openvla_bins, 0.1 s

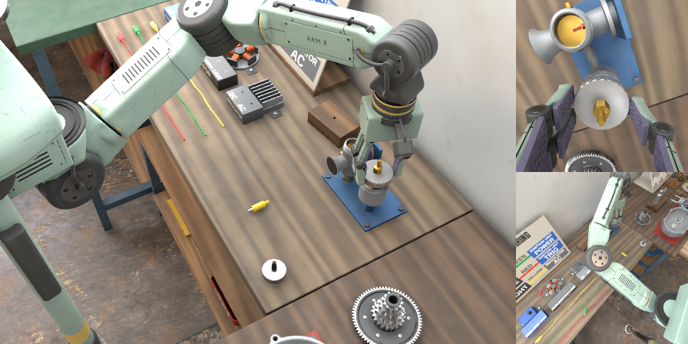R 206 -7 958, 2 64 76, 99 -9 5, 54. Base. Camera 1710, -2 -64 -77

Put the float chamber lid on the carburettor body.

128 128 128 128 128 128 94 128 128 128
